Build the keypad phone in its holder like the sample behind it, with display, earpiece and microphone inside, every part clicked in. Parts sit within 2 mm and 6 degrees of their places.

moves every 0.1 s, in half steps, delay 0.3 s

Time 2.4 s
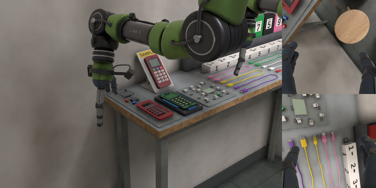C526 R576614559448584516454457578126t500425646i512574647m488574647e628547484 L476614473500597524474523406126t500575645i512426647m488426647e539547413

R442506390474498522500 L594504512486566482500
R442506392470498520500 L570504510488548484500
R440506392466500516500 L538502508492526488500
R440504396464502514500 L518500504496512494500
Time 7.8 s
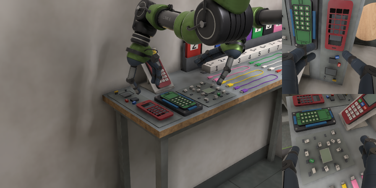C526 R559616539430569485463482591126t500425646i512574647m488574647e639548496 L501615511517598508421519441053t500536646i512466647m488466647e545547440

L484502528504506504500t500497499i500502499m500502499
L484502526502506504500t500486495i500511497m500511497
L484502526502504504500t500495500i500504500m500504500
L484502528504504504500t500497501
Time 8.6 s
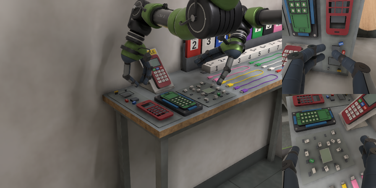C526 R559616539430569485463482591126t500425646i512574647m488574647e639548496 L495616521514598511417517447013t500514645i512485647m488485647e541545448

L484504526504506504500t500511505
L484504528504506504500
L486506526504504504500
L484506528504504504500
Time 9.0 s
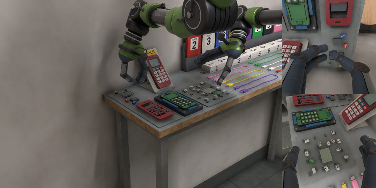C526 R559616539430569485463482591126t500425646i512574647m488574647e639548496 L492617526512599512415516451007t500513644i512488646m488488646e540544451

L484506526504504504500
L484506526504506504500
L486508524504506504500
L486510524504506504500
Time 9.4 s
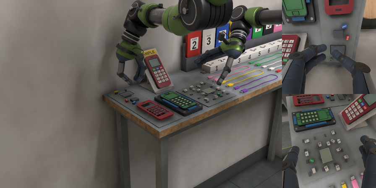C526 R559616539430569485463482591126t500425646i512574647m488574647e639548496 L489619531510598514413516453011t500515645i512487646m488487646e538542456

L486510526504506504500
L486510526504506502500
L486510526504506502500
L486514524504504504500
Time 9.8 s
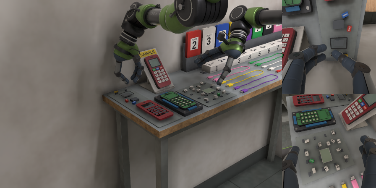C526 R559616539430569485463482591126t500425646i512574647m488574647e639548496 L486621536508598516411514457011t500515645i512487646m488487646e535540461

L486516522504504504500
L486518522504504504500
L488518520504506504500
L492516516
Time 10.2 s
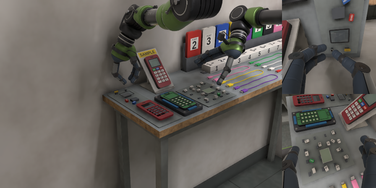C526 R559616539430569485463482591126t500425646i512574647m488574647e639548496 L483623541507598518409514460011t500515645i512487646m488487646e533538464

L494512510504504502500
hold
hold
L502498498500500500500
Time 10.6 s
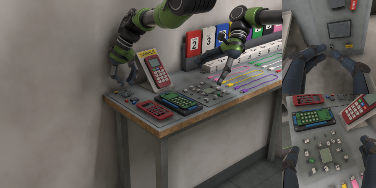C526 R559616539430569485463482591126t500425646i512574647m488574647e639548496 L481626544506598519408513463011t500515645i512487646m488487646e531536469

L502498498
hold
L500494498
L500468498
L500442498
L502430498
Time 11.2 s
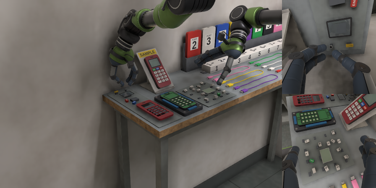C526 R559616539430569485463482591126t500425646i512574647m488574647e639548496 L481627545506598520408513464011t500515645i512487646m488487646e530535469

L502436498
L502460498
hold
L500494498
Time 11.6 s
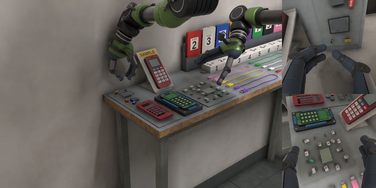C526 R559616539430569485463482591126t500425646i512574647m488574647e639548496 L481619545506598520408513464011t500515645i512487646m488487646e532537466

hold
hold
L502498498
Lt500509503i500491503m500491503
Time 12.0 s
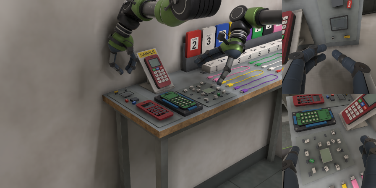C526 R559616539430569485463482591126t500425646i512574647m488574647e639548496 L481614545506598520408513464011t500515645i512487646m488487646e533538465

Lt500528506i500471506m500471506
Lt500545503i500453503m500453503
Lt500549497i500451497m500451497
Lt500534494i500466494m500466494
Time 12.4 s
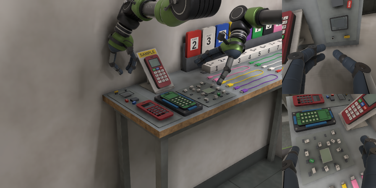C526 R559616539430569485463482591126t500425646i512574647m488574647e639548496 L481614545506598520408513464021t500520647i512482648m488482648e533538465

hold
Lm500489497
Lm500488496
Lm500487495
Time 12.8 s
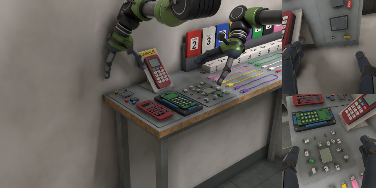C526 R559616539430570485463482591126t500425646i512574647m488574647e639548496 L481614545506598520408513464124t500573646i512428647m488435649e533538465

R502498498 L504496500m500486494
Re502516498 L504494500m500484494e500516500
Re502528496 Lm500483493e502530496
Re504538494 Lm500482492e502542494
Re504540494 Lm500481492e502542496
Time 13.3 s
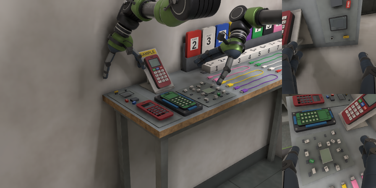C526 R559616539430570485463482591126t500425646i512574647m488574647e639548496 L480614544506598520408513463126t500575645i512427646m488434649e533538465

Re502538496 L506496502m500480491e502540498
Re502532498 Lm500479491e500532498
Lm500478490
L508496502m500477489
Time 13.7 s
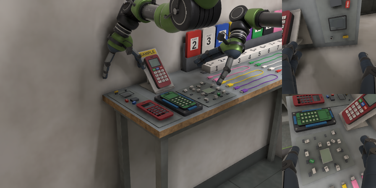C526 R558616539430570485463482591126t500425646i512574647m488574647e640553495 L480614544505598519408512463126t500575645i512426646m488432649e533544464

hold
Lm500476488
Lm500475487
hold
Lm500474486
R504500500 Lt500493500i500507500m500494495
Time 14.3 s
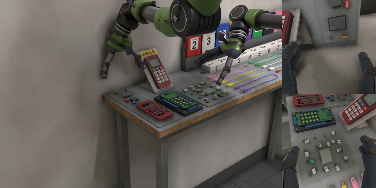C526 R558616539430570485463482591126t500425646i512574647m488574647e640557494 L480614544505598519408512463126t500575645i512426646m488431649e533548463

L510496504502500498500t500488500i500512500m500505497
L508498506502498500500t500488500i500512500m500508499
L504502506502496500500t500489500i500511500m500510500
L502506504500494500500t500489500i500511500m500512500
L500508502500494500500t500489500i500511500m500511500
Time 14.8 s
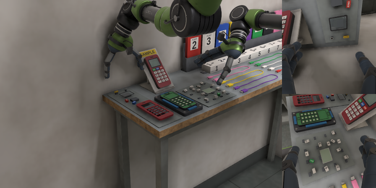C526 R559616539430570485463482591126t500425646i512574647m488574647e640557494 L481614545506598520408513463113t500566646i512436647m488436647e533548464

L500508500500494500500t500489500i500511500m500511500
L500508500500494502500t500489497i500512496m500511496
L502508500500492502500t500489492i500512491m500511492
L502508500t500488486i500513485m500513486
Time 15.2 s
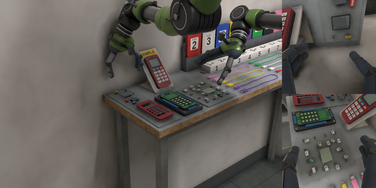C526 R559616539430569485463482591126t500425646i512574647m488574647e640557494 L481615546505598520409513460086t500552646i512449647m488449647e533547465

L502508500500494500500t500488487i500511488m500512488
L500508500502494500500t500489491i500510493m500511492
L500508500502492500500t500489497i500510498m500510497
L502508498500492502500t500491499i500512499m500509499
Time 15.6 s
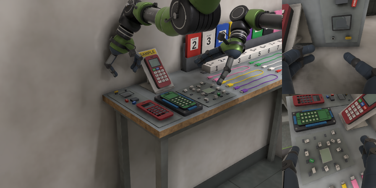C526 R559616539430569485463482591126t500425646i512574647m488574647e640557494 L481617546503598520411512456054t500537635i512467635m488465636e533547466

L502508500500494502500t500487500i500513500m500513500
L502508500500494502500t500494497i500504498m500505498
L502508500500494500500t500498500i500502500m500502500
L502508498500494500500t500497499i500503499m500503499
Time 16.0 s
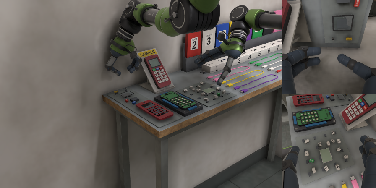C526 R559616539430569485463482591126t500425646i512574647m488574647e640557494 L481619546502598521413512452028t500524630i512479631m488477631e533547466

L500508498500494500500t500486492i500511495m500511495
L500510498500494502500t500497500i500503500m500504500
L500508500500492502500t500493497i500506498m500506498
L502508500t500505505i500497503m500497503
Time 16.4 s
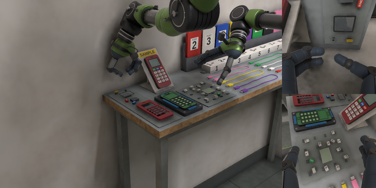C526 R559616539430569485463482591126t500425646i512574647m488574647e640557494 L481620546501598521415511449016t500517629i512485630m488483630e533546467

L502508500500494500500i500497502
L502508498500494500500t500504503m500497502
L500508498500492502500
L502508498500492502500
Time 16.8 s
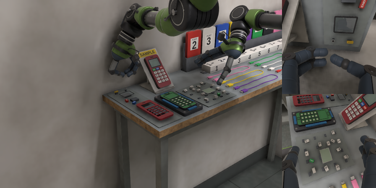C526 R559616539430569485463482591126t500425646i512574647m488574647e640557494 L481622547499598521416511446007t500512628i512489629m488488629e532546468

L502510498500494502500
L502508500502494500500
L500508498500494500500
L500508498500492500500
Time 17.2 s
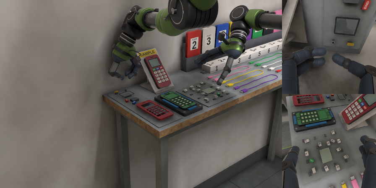C526 R559616539430569485463482591126t500425646i512574647m488574647e640557494 L481624547498598520419510442011t500515629i512486630m488486630e532545470

L500508498500494502500
L502508500500494502500
L502508500500494502500
L502508500500494500500
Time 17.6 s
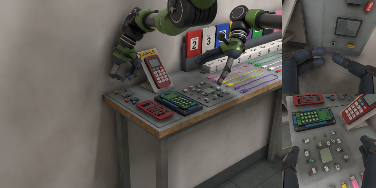C526 R559616539430569485463482591126t500425646i512574647m488574647e640557494 L481626547496598520422510439011t500515629i512486630m488486630e532544471

L502508498500494500500
L500508498500494502500
L500508498500492502500
L502508498
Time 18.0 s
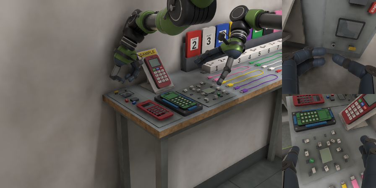C526 R559616539430569485463482591126t500425646i512574647m488574647e640557494 L481628547495598520423509436011t500515629i512486630m488486630e531543472

L502506498500494500500
L502506498500496500500
L500502500500496500500
hold
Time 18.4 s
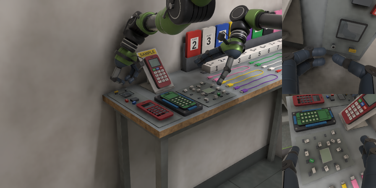C526 R559616539430569485463482591126t500425646i512574647m488574647e640557494 L481629547494598520426509433011t500515629i512486630m488486630e531543474

hold
hold
L492488488504496506500t500502500i500498500m500498500
L482478476506494512500
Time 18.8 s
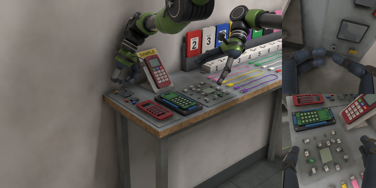C526 R559616539430569485463482591126t500425646i512574647m488574647e640557494 L481630547493598520427509432011t500515629i512486630m488486630e531542475

L468480460508490518500
L458488452508488520500
L462500456506488520500
L472508468506490516500
L486508484
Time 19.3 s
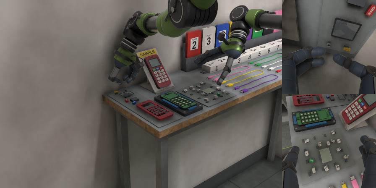C526 R559616539430569485463482591126t500425646i512574647m488574647e640557494 L478628544487597522429506430015t500516629i512485630m488485631e532545470

L494504492
hold
hold
hold
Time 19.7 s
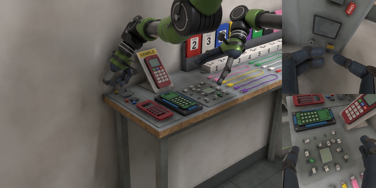C526 R559616539430569485463482591126t500425646i512574647m488574647e640557494 L472628538476594524433502426015t500517630i512485630m488484631e534548464

L500510500
L500520500
L498524502
L498520502
L498512500
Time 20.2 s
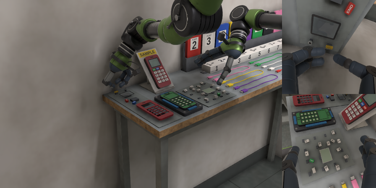C526 R559616539430569485463482591126t500425646i512574647m488574647e640557494 L472629538476594524433502426015t500517630i512485630m488484631e534548464

L500508498t500496500i500504500m500504500
Lt500495500i500505500m500505500
Lt500495500i500505500m500505500
Lt500495500i500505500m500505500
